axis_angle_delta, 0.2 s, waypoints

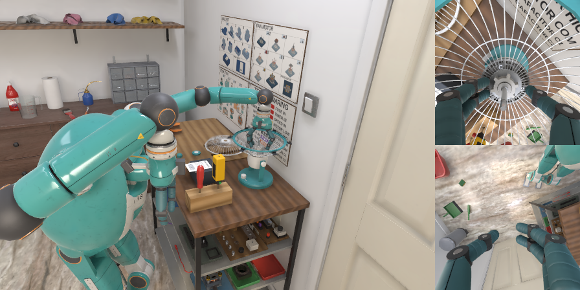R 362 -360 387, 0 -1 -100, -20 98 -1, 28, tips 0 -23 146, 12 22 147, -12 22 146. L 558 424 194, -1 1 -100, 95 -30 -1, 60, tips 0 39 145, 12 -38 146, -12 -37 146. Base. Camera 548 -871 821, -13 89 -44, 99 16 3

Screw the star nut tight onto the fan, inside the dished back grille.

right position: 0.0 0.0 0.1; rotation: 0.29 -0.95 0.06 0.8; thumb: 0.0 0.0 0.0; index: 0.0 0.0 0.0; middle: 0.0 0.0 0.0
left position: 0.0 0.4 0.0; rotation: 0.00 -0.01 1.00 52.8; gripper: 6.0; thumb: 0.0 0.1 0.0; index: 0.0 0.1 0.0; middle: 0.0 0.0 0.0
base: 0.0 0.0 0.0
